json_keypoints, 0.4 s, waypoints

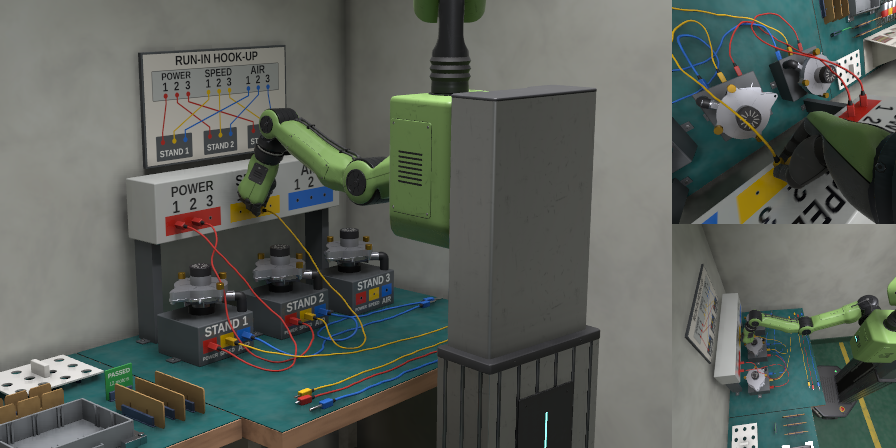R 753 -117 267, 64 -44 -63, -14 74 -66, 0, tips 16 37 124, 16 59 126, 6 45 62, -10 44 56. Base. Camera -1167 1240 733, 76 -62 -21, -64 -77 -1
{"arm": {"points": [675.9, -64.9, 342.4, 754.5, -124.5, 273.3, 751.7, -109.7, 260.2], "thumb": [16.5, 37.4, 123.7], "index": [15.9, 58.6, 125.6], "middle": [6.4, 44.9, 62.5], "ring": [-10.0, 43.5, 55.5]}, "base": [0.0, 0.0, 0.000]}

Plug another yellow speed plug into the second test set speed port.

{"arm": {"points": [676.0, -65.7, 342.6, 754.8, -126.2, 274.4, 751.5, -109.2, 259.3], "thumb": [16.3, 34.5, 124.0], "index": [14.9, 61.6, 125.8], "middle": [6.4, 44.2, 62.3], "ring": [-10.0, 43.5, 55.8]}, "base": [-0.2, 0.0, 0.000]}
